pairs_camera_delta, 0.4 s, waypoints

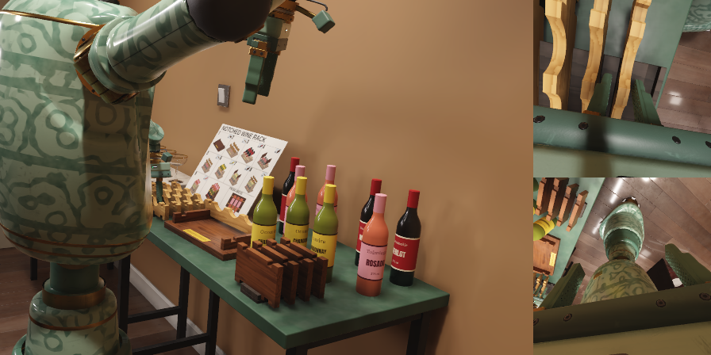R -15 -142 899, -22 93 28, -17 25 -95, 110. L -359 75 1729, 7 100 -3, -82 4 -56, 29. Base. Camera 495, 9 -98 -20

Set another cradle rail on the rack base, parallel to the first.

R: position x=+0 y=+0 z=+0 | L: position x=-1 y=+2 z=+1 rotation rx=+0.2 ry=+0.0 rz=+0.0 grip=-29 | base forward=+0 left=+0 turn_left=+0.0
